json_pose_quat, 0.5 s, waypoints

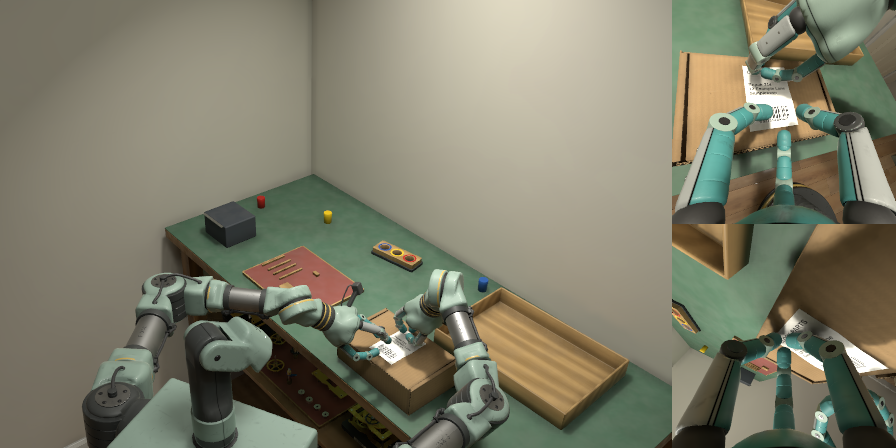R 693 -99 893, 32 39 -86, -88 46 -11, 8, tips 0 -12 147, 10 5 146, -11 6 146. L 596 -57 921, 50 -64 -58, -20 -74 64, 31, tips 0 24 147, 20 -12 147, -20 -12 147. Base. Camera -615 -467 2016, 78 34 -52, 41 -91 2
{"right": {"position": [0.693, -0.099, 0.893], "rotation": [0.248, -0.514, 0.817, 0.086], "gripper": 0.008, "thumb": [0.000, -0.012, 0.147], "index": [0.010, 0.005, 0.146], "middle": [-0.011, 0.006, 0.146]}, "left": {"position": [0.596, -0.057, 0.921], "rotation": [0.362, 0.889, 0.004, 0.282], "gripper": 0.031, "thumb": [0.000, 0.024, 0.147], "index": [0.020, -0.012, 0.147], "middle": [-0.020, -0.012, 0.147]}, "base": [0.000, 0.000, 0.000]}

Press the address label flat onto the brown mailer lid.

{"right": {"position": [0.692, -0.101, 0.885], "rotation": [0.242, -0.512, 0.819, 0.087], "gripper": 0.029, "index": [0.038, 0.019, 0.154], "middle": [-0.011, 0.006, 0.147]}, "left": {"position": [0.606, -0.028, 0.933], "gripper": 0.037, "thumb": [0.000, 0.027, 0.147], "index": [0.023, -0.013, 0.147], "middle": [-0.024, -0.013, 0.147]}}
